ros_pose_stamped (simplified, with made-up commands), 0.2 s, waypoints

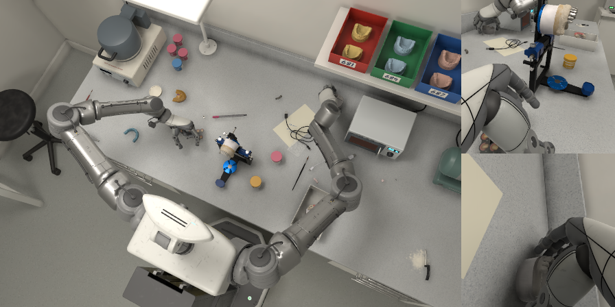R 866 -221 22, 38 -39 -84, 72 70 0, 78, tips 11 4 134, 25 98 136, 7 97 135, -11 98 132. L 420 266 90, -52 -35 -78, -57 82 1, 36, tips 13 -15 134, 16 -87 136, 7 -47 80, -11 -43 71. Base. Camera 89 -288 1599, 23 23 -95, 42 -90 -12
right_pose: {position: {x: 0.8663, y: -0.2205, z: 0.0218}, orientation: {x: 0.371, y: 0.883, z: -0.112, w: 0.263}}
right_gripper: {position: 0.0780}
right_thumb: {thumb_x: 0.0109, thumb_y: 0.0035, thumb_z: 0.1340}
right_index: {index_x: 0.0252, index_y: 0.0981, index_z: 0.1356}
right_middle: {middle_x: 0.0065, middle_y: 0.0972, middle_z: 0.1351}
right_ring: {ring_x: -0.0114, ring_y: 0.0982, ring_z: 0.1315}
left_pose: {position: {x: 0.4203, y: 0.2659, z: 0.0898}, orientation: {x: 0.281, y: -0.901, z: 0.096, w: 0.316}}
left_gripper: {position: 0.0356}
left_thumb: {thumb_x: 0.0127, thumb_y: -0.0151, thumb_z: 0.1343}
left_index: {index_x: 0.0162, index_y: -0.0869, index_z: 0.1356}
left_middle: {middle_x: 0.0065, middle_y: -0.0468, middle_z: 0.0798}
left_ring: {ring_x: -0.0106, ring_y: -0.0433, ring_z: 0.0712}
base: {forward: 0.0000, left: 0.0000, turn_left: 0.000}

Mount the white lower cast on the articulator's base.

right_gripper: {position: 0.0708}
right_thumb: {thumb_x: 0.0118, thumb_y: 0.0074, thumb_z: 0.1340}
right_index: {index_x: 0.0252, index_y: 0.0941, index_z: 0.1356}
right_middle: {middle_x: 0.0065, middle_y: 0.0922, middle_z: 0.1351}
right_ring: {ring_x: -0.0114, ring_y: 0.0937, ring_z: 0.1315}
left_pose: {position: {x: 0.4205, y: 0.2660, z: 0.0897}, orientation: {x: 0.281, y: -0.901, z: 0.096, w: 0.316}}
left_gripper: {position: 0.0361}
left_thumb: {thumb_x: 0.0130, thumb_y: -0.0151, thumb_z: 0.1343}
left_index: {index_x: 0.0162, index_y: -0.0875, index_z: 0.1350}
left_middle: {middle_x: 0.0065, middle_y: -0.0468, middle_z: 0.0799}
left_ring: {ring_x: -0.0106, ring_y: -0.0437, ring_z: 0.0709}
base: {forward: -0.0001, left: 0.0001, turn_left: 0.000}
